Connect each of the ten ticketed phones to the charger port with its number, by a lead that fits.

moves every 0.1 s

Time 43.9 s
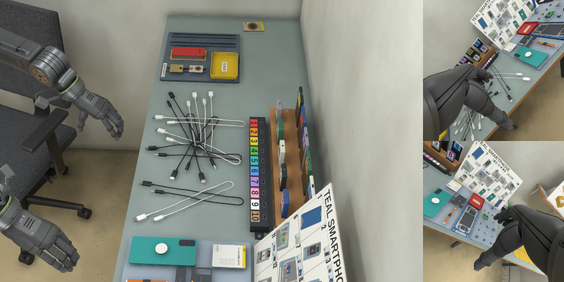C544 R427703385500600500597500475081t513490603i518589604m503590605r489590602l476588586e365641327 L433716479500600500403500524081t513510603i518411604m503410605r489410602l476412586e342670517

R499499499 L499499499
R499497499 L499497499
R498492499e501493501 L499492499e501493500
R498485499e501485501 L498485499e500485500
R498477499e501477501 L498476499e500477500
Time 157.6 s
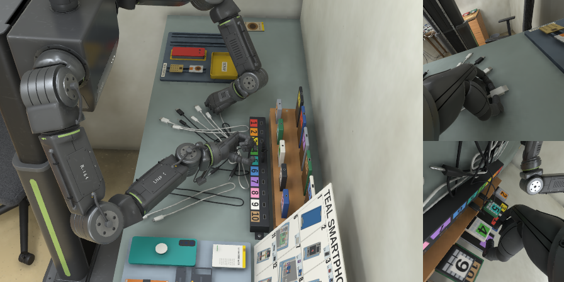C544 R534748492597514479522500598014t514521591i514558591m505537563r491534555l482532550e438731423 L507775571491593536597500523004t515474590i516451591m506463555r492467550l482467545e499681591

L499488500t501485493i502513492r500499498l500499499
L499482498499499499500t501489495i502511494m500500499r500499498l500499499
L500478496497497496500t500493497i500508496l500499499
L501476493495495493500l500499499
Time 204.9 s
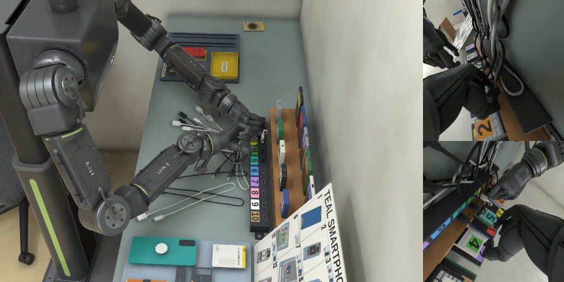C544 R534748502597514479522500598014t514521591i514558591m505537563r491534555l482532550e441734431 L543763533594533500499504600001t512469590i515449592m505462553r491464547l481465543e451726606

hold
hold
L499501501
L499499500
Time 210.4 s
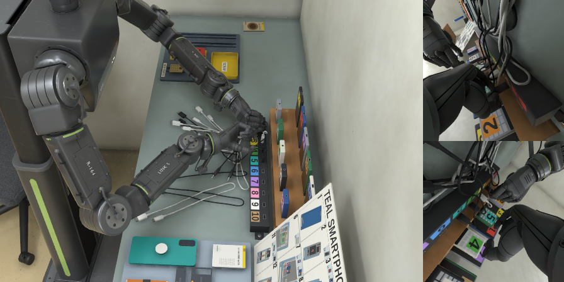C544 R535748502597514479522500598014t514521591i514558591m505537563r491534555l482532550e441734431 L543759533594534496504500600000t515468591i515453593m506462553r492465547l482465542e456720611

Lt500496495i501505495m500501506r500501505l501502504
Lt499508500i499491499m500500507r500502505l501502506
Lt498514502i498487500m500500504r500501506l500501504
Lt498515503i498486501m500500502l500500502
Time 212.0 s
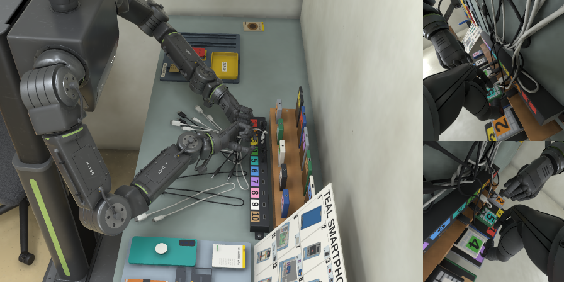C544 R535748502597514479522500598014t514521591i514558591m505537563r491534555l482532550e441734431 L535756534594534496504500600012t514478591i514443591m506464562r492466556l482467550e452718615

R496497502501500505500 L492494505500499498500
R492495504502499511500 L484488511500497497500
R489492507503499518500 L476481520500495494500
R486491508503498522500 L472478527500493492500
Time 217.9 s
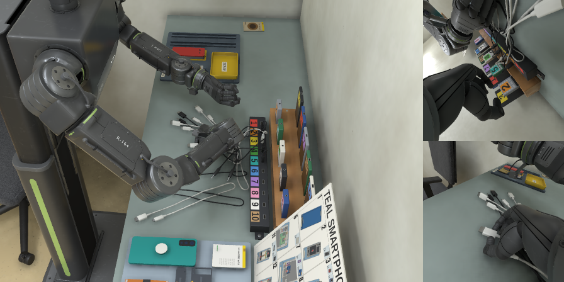C544 R491775524454589499498500600006t515526590i515552591m505537563r491534555l482532550e471719444 L525748554598514513487500599012t514478591i514443591m506464562r492466556l482467550e421723615

hold
Rt500499499i500498499
Rt500503498i500496498m500500498r500500498l500501499
Rt500504498i501495498m500500497l501500498
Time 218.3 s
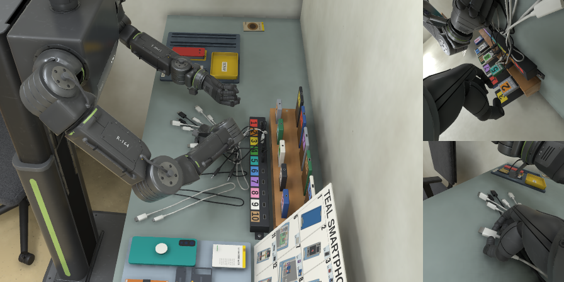C544 R491775525454589499498500600005t515526590i515550591m505537562r491534555l482533549e471719444 L525748554598514513487500599012t514478591i514443591m506464562r492466556l482467550e421723615

Rr500500497
Rt500504499m500500497l501500498
Rt500505499m500500497r500500498l500500498
Ri500495498r500500498l500500498
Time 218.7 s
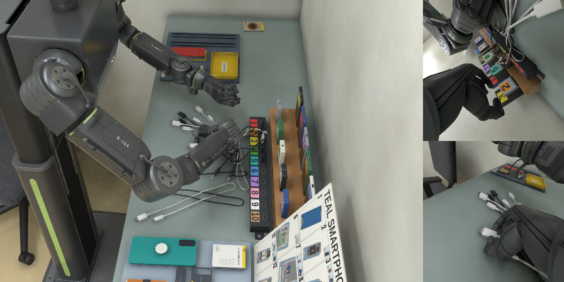C544 R491775525454589499498500600004t515526590i516549591m505537558r492534552l483533547e471719444 L525748554598514513487500599012t514478591i514443591m506464562r492466556l482467550e421723615

Rm500500497r500500498l500500498
hold
Rm500500497r500500498l500501498
R499498499t501510496i502491496r500501498
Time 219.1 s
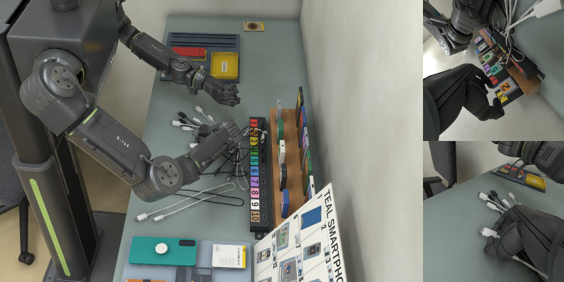C544 R491775525454589499498500600004t515526590i515549591m505537555r492534550l482533545e471719444 L525748554598514513487500599012t514478591i514443591m506464562r492466556l482467550e421723615

R499495499t501516493i503486492m500501499
R499490499500500499500t502518490i504483489m500501499r500501499l500501499
R500484498500500498500t501514493i502486492m500501499r500501499
R502480496500500495500t501509496i502491496m500501498r500501498l500501499
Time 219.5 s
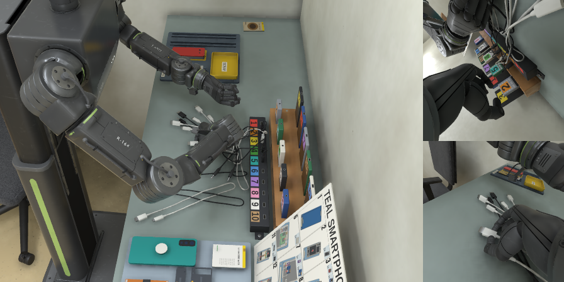C544 R491772524456590498498501600004t515527590i516549592m505538553r492535548l482534543e471719443 L525748554598514513487500599012t514478591i514443591m506464562r492466556l482467550e421723615

R504478493500500491500m500500499
R507478489500501486500r500501499
R510480486500501481500
R511483484500501478500
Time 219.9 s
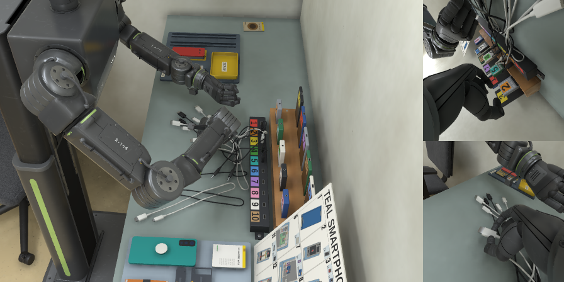C544 R494765521471596499499501600004t515527591i516549592m505538553r492536547l482535543e472716436 L525748554598514513487500599012t514478591i514443591m506464562r492466556l482467550e421723615

R512486483500500476500e498488473
R512488483500500475500e496488473
R512490483500501475500 Le500501499
R512491483500501475500 Le500501499
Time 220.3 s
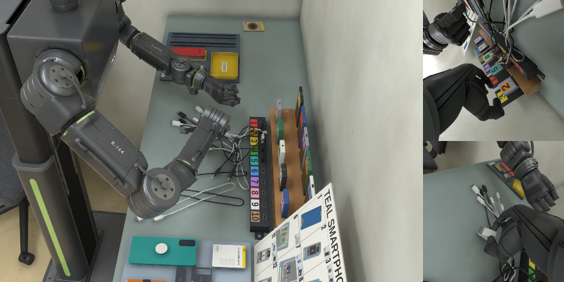C544 R499762516498600499500501600004t515527591i516549592m505538553r492536547l482535543e471712428 L525748554598514513487500599012t514478591i514443591m506464562r492466556l482467550e421723615

R512491483499501475500 Le500500500
R512491483499501475500 L499498497e505499502
R512491483499501475500 L501497492e512497504
R512491483500500475500 L503495487e519497506
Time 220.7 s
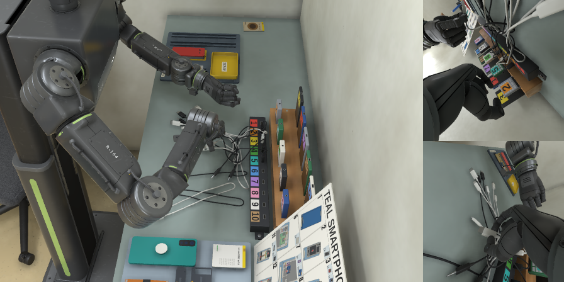C544 R504759511523597498501502600004t515527591i516549592m505538553r492536547l482535543e467711420 L525748554598514513487500599012t514478591i514443591m506464562r492466556l482467550e422723615

R513492483500500475500 L505493483e524497505
R514492482500500474500 L506493480e526498503
R515493482499501474500 L507493477e527500499
R516493483499501474500 L508494473e528504494
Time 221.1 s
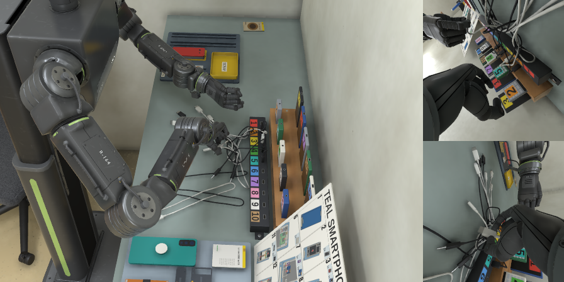C544 R511756505553585498502501600004t515527591i516549592m505538553r492536547l482535543e461711415 L528745547598514513486500599012t514478591i514443591m506464562r492466556l482467550e430722616

R518494483499501475500 L508495471e527507490
R520495483500501475500 L509497469e525509486
R523496482500501475500 L509498469e523511483
R528499482500501474500t501510495i501490494 L510500469e521512480
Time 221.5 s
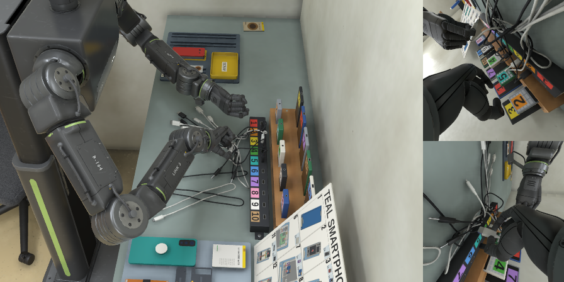C544 R519754499574567497503501600004t515527591i516549592m505538553r492536547l482535543e455714412 L531745537598514513486500599012t514478591i514443591m506464562r492466556l482467550e438725612

R534500482499501474500t501512494i501488493 L509503470e518513479
R540504483499501477500t502514493i502487492 L508504472e515512479
R544507485499501481500t502516492i501485491 L507506476500501500500e512511480
R542509489500500487500t503517490i502483489 L506505479e510509482
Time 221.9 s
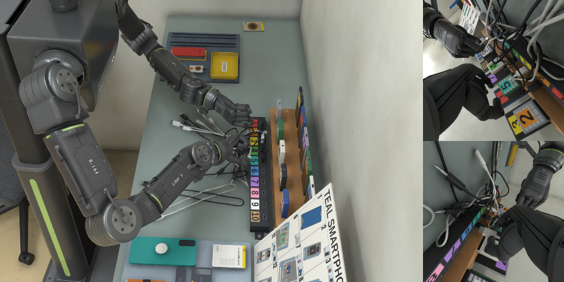C544 R532755494588547496504500600004t514527591i515549592m505538553r492536547l482535543e450718413 L534746528598514513487500599012t514478591i514443591m506464562r492466556l482467550e443729605

R536508493500500492500t503519489i504482488 L505506482e508508484
R525506497 L503504486e506506487
R514503499t502517491i503484490 Le503503492
Rt501513494i502488494
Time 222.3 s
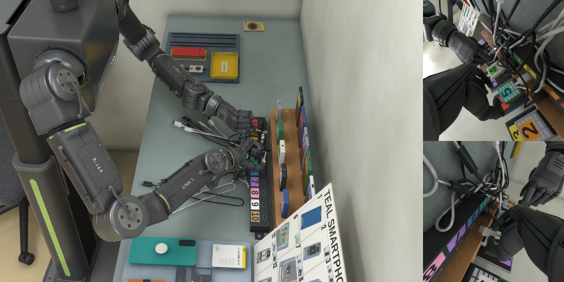C544 R541757493591542496504500600004t514527591i516548592m505538553r492536547l482535543e453720417 L535748524598514513487500599012t514478591i514443591m506464562r492466556l482467550e445732600

Rt501510495i501491495 L499500500
hold
Rt502510495
hold
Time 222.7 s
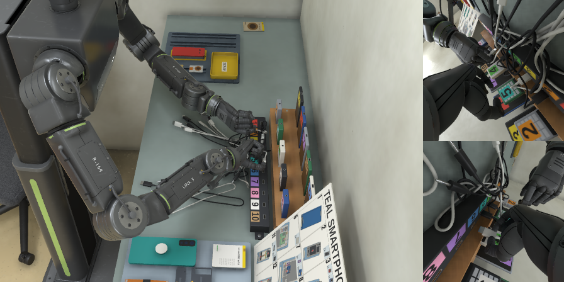C544 R541757493591542496504500600004t514527591i515548592m505538553r492536547l482535543e453720417 L535748523598514513487500599012t514478591i514443591m506464562r492466556l482467550e445732600

hold
hold
L500499501
hold
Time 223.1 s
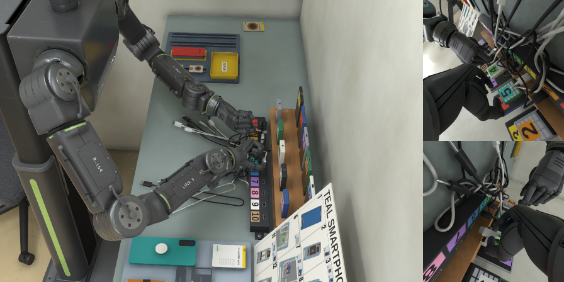C544 R541757493591542496504500600004t514527591i515548592m505538553r492536547l482535543e453720417 L535748524598514513487500599012t514478591i514443591m506464562r492466556l482467550e445732600

L500500501
hold
hold
hold
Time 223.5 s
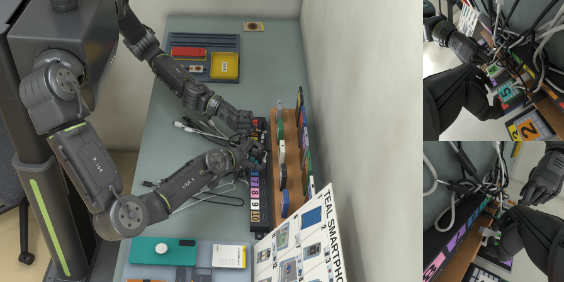C544 R541757493591542496504500600004t514527591i515548592m505538553r492536547l482535543e453720417 L536748524598514513487500599012t514478591i514443591m506464562r492466556l482467550e445732600

hold
hold
hold
hold
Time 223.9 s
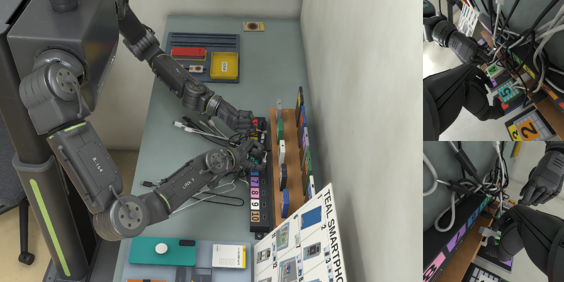C544 R541757493591542496504500600004t514527591i515548592m505538553r492536547l482535543e453720417 L536748524598514513487500599012t514478591i514443591m506464562r492466556l482467550e445732600

hold
hold
hold
hold
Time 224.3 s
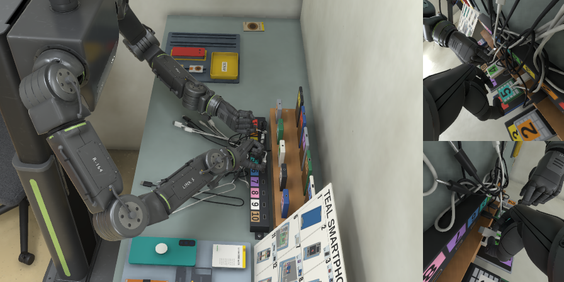C544 R541757493591542496504500600004t514527591i515548592m505538553r492536547l482535543e453720417 L536748524598514513487500599012t514478591i514443591m506464562r492466556l482467550e445732600

hold
hold
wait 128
R499500500501501499500
R499501501502502497500t502509496i502491496
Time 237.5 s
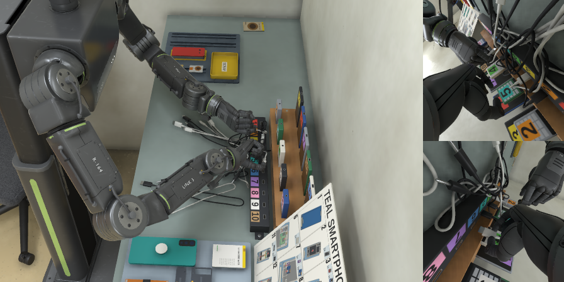C544 R541757493591542496505500600004t514527591i515548592m505538553r492536547l482535543e453720417 L536748524598514513487500599012t514478591i514443591m506464562r492466556l482467550e445732600

R499502501503503495500i502492496
R500503501504503494500t501508496i501492496
R500503501504503494500
R499504500503503495500t501508497
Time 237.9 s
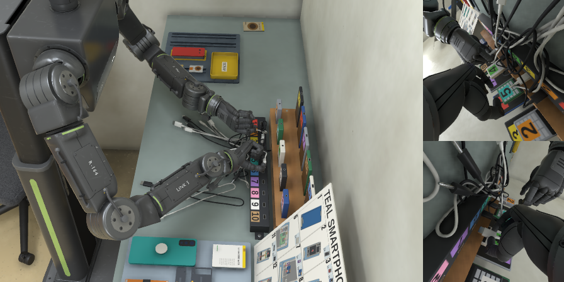C544 R541758493593537495507496600004t514527591i515548592m505538553r492536547l482535543e448725421 L536748524598514513487500599012t514478591i514443591m506464562r492466556l482467550e445732600

R499505500502502496500i501493497 L499499500
R499506500
R499504500
hold
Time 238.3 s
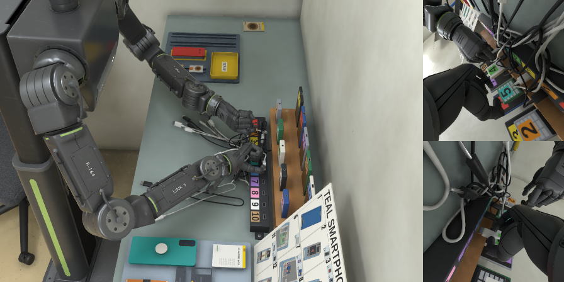C544 R541759493594534494509494599004t514527591i515549592m505538553r492536547l482535543e445729424 L536748524598514513487500599012t514478591i514443591m506464562r492466556l482467550e445731600

R499500500
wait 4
R499499501
hold
hold
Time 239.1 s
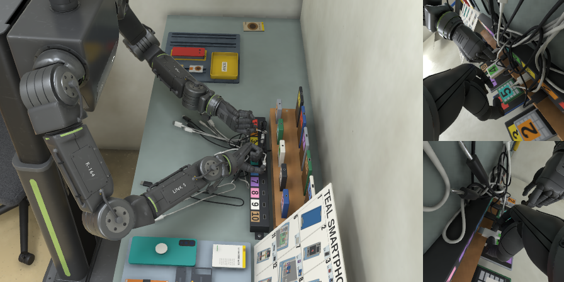C544 R541760493594534494509494599004t514527591i515549592m505538553r492536547l482535543e445729424 L536748524598514513487500599012t514478591i514443591m506464562r492466556l482467550e445731600

R499499501500504500500t501507497
R499500501500508500500
hold
R499501500
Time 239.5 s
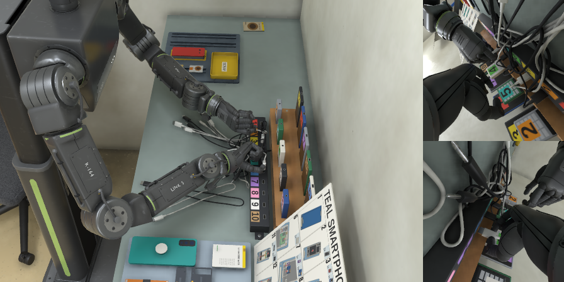C544 R541760494593535489515493599004t514527591i515549592m505538553r492536547l482535543e443731427 L536748524598514513487500599012t514478591i514443591m506464562r492466556l482467550e445731600

R499502500500502500500
R500502499
R500502499
R499502499
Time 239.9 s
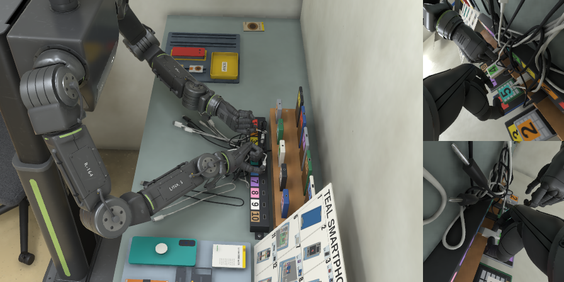C544 R541760493593535487516493598004t514527591i515549592m505538553r492536547l482535543e442732428 L536748524598514513487500599012t514478591i514443591m506464562r492466556l482467550e445731600

hold
Rt502508496
R499501500t502509496i502491496
Rt502510495i502490494
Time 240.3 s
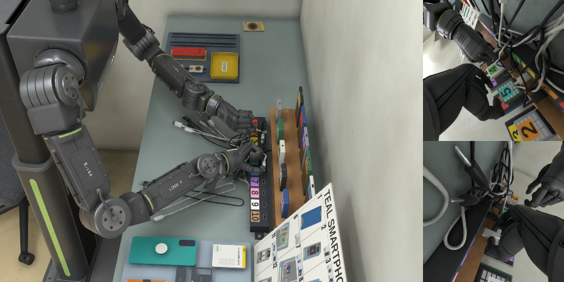C544 R541761493593535487516493598004t513527591i515549592m505538553r492536547l482535543e442732429 L535748524598514513487500599012t514478591i514443591m506464562r492466556l482467550e445731600

Rt502511495i502489494
Rt502513494i502488493
Rt503514493i503487492
R499501499500499499500
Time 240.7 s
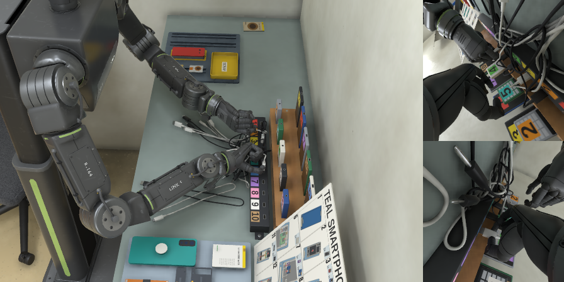C544 R541761494593535487516493598004t513527591i516548592m505538553r492536547l482535543e442732429 L536748524598514513487500599012t514478591i514443591m506464562r492466556l482467550e445731600

R499501498500497500500
R499501498500499500500
R499500499500504500500
hold
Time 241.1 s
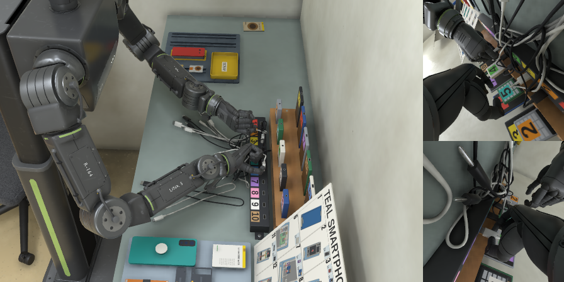C544 R541761493593534488516493599004t513527591i515548592m505538553r492536547l482535543e442732428 L536748524598514513487500599012t514478591i514443591m506464562r492466556l482467550e445731600

R499500500500502500500
R499500499500499500500
R499500499500498500500
hold
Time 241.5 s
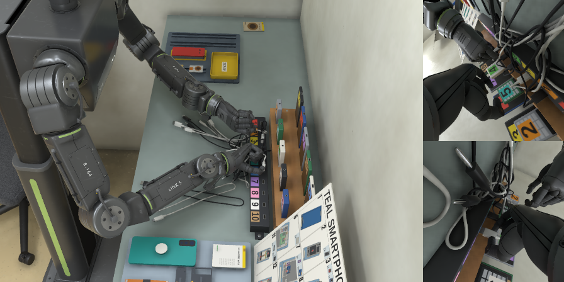C544 R541761493593534486517493598004t513527591i515548592m505538553r492536547l482535543e441733429 L536748524598514513487500599012t514478591i514443591m506464562r492466556l482467550e445731600

hold
hold
Rt504521488i504481487m500500501
R499501499t506528479i507475478
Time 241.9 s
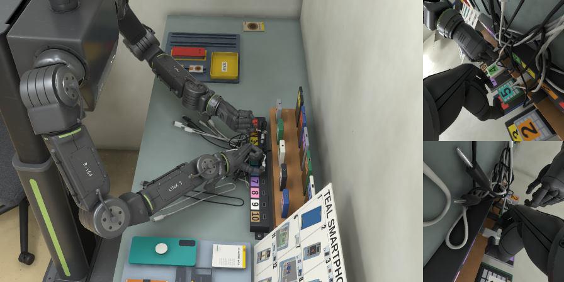C544 R541761493593534487517493598003t513527591i515548592m505538553r492536547l482535543e441733429 L536748524598514513487500599012t514478591i514443591m506464562r492466556l482467550e445731600

R499502498500499500500t506529478i507474477
R498503498
R498504499500502500500m500500499
R498505499500506500500i507473476
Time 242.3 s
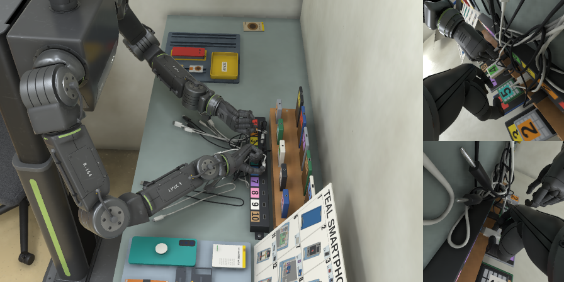C544 R541761493593534486517493598002t512529591i515549592m505538553r492536547l482535543e441733429 L536748524598514513487500599012t514478591i514443591m506464562r492466556l482467550e445731600

R498506498500505500500
R498506497500502500500
R499507497499499500500
R499507497
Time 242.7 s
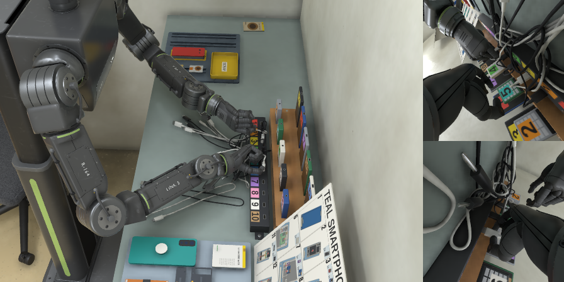C544 R541762493593534484519493598002t510530590i515550592m505538553r492536547l482535543e439734431 L535748524598514513487500599012t514478591i514443591m506464562r492466556l482467550e445731600

R499507497
hold
hold
hold
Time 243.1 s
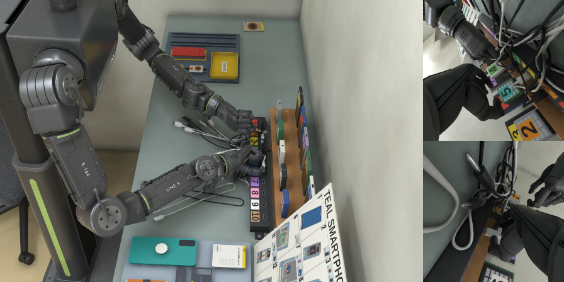C544 R541762492593534485519493598001t510531590i515551592m505538553r492536547l482535543e439734431 L535748524598514513487500599012t514478591i514443591m506464562r492466556l482467550e445732600

hold
hold
hold
hold
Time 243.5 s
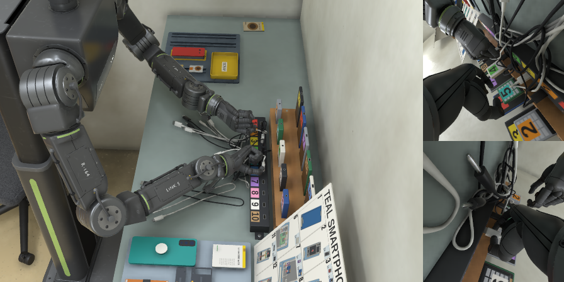C544 R541762492593534485519493598001t510531590i515551592m505538553r492536547l482535543e439734431 L535748524598514513487500599012t514478591i514443591m506464562r492466556l482467550e445732600

hold
hold
hold
hold
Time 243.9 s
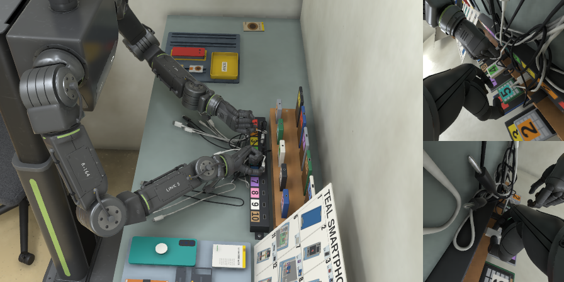C544 R541763492593534485519493598001t510531590i515551592m505538553r492536547l482535543e439734431 L535748524598514513487500599012t514478591i514443591m506464562r492466556l482467550e445731600

hold
hold
hold
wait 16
R499502499
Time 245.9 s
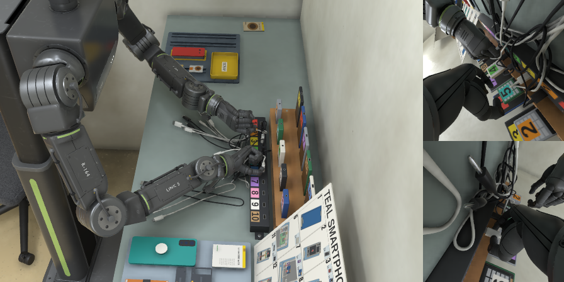C544 R541763492593534485519493598001t510531590i515551592m505538553r492536547l482535543e439734431 L535748524598514513487500599012t514478591i514443591m506464562r492466556l482467550e445731600

R500501501
R500500501
R500499501500500500500
R499500501500501500500
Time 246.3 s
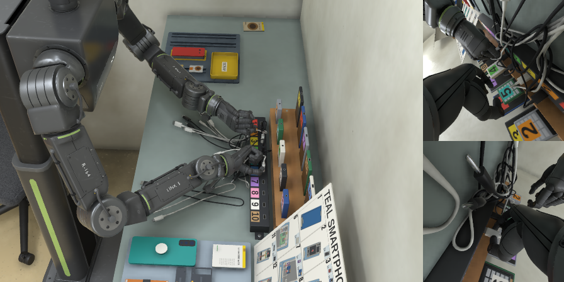C544 R541762492593534484519493598001t511530590i515551592m505538553r492536547l482535543e439734431 L536748524598514512487500599012t514478591i514443591m506464562r492466556l482467550e445732600

R499501500500503500500
R499501500500504500500
R499501500500505500500
R499502501500505500500
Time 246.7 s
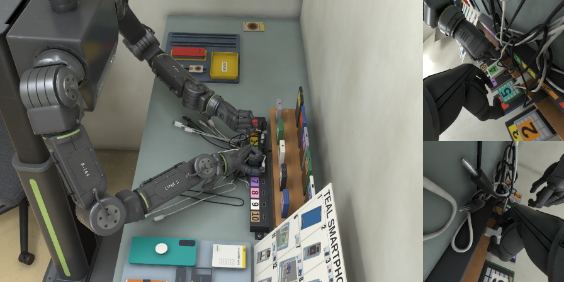C544 R541762492592534481523493597001t511530590i515551592m505538553r492536547l482535543e438735433 L535748524598514513487500599012t514478591i514443591m506464562r492466556l482467550e445731600

R499502501500505500500
R500502500
R500503500
R500505499
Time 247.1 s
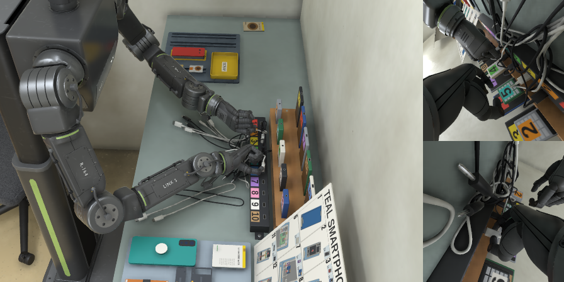C544 R541762493591534478526493596001t511530590i515551592m505538553r492536547l482535543e437737436 L535748524598514513487500599012t514478591i514443591m506464562r492466556l482467550e445731600

R500506499
R500507498
R500508498
hold
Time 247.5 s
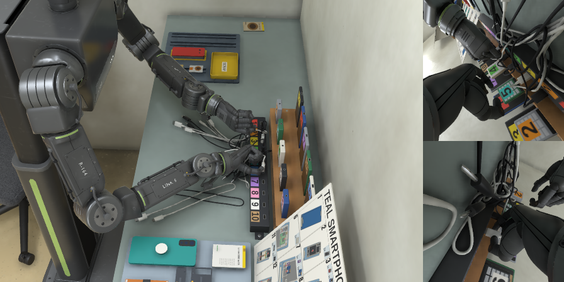C544 R541763492592534478526492596001t509531590i515551592m505538553r492536547l482535543e436737436 L535748524598514513487500599012t514478591i514443591m506464562r492466556l482467550e445731600

R500507498
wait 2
R500507497499498501500t511528475i509469471
R500507496499497501500t511529474i509469470
R500508496499495501500
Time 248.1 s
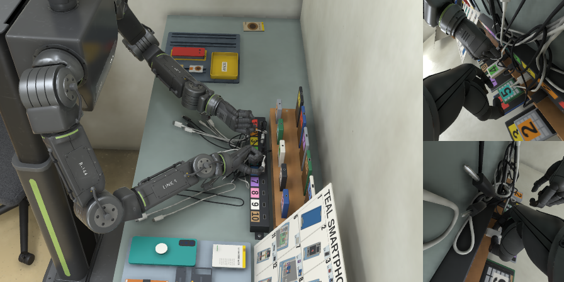C544 R541763492592534479525492596001t509531590i515551592m505538553r492536547l482535543e437736435 L535748524598514513487500599012t514478591i514443591m506464562r492466556l482467550e445732600

R500508496499495501500
R500508497499498501500
R500507497499501500500
hold
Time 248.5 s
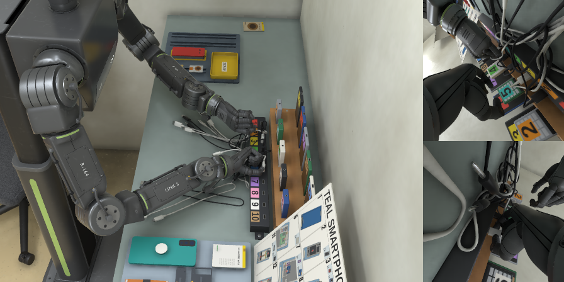C544 R541764492592534483521493597000t508534589i515554592m505538553r492536547l482535543e438735433 L535748524598514513487500599012t514478591i514443591m506464562r492466556l482467550e445732600

R499506498499502500500
hold
hold
hold
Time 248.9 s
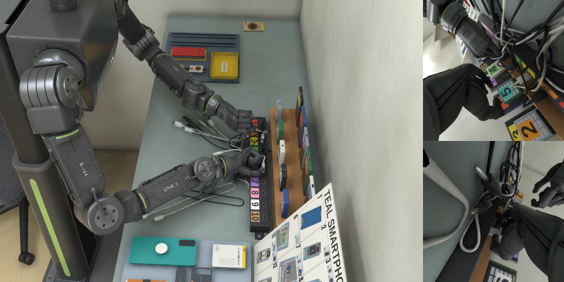C544 R541764492592534481523493597000t509534589i515555592m505538553r492536547l482535543e437736434 L535748524598514513487500599012t514478591i514443591m506464562r492466556l482467550e445732600

hold
hold
R499504498
R499505498
R499506498
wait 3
R499502499
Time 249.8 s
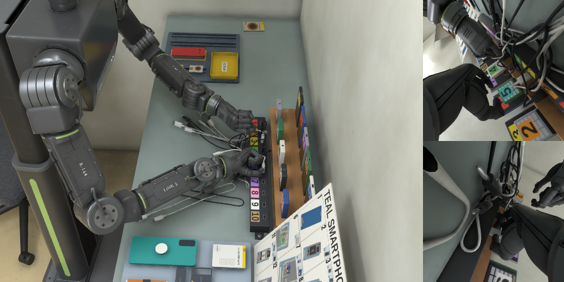C544 R541764492592534481523492597000t509535589i514555592m505538553r492536547l482535543e437736434 L535748524598514513487500599012t514478591i514443591m506464562r492466556l482467550e445731600

R499499500t511525477i509466472
R499498501t509519486i507471481m500500502r500499501l500500501
Rt506504497i502487494m500500505r500499503l500499502
Rt505490501i500501500m500498507r500498507l501498506
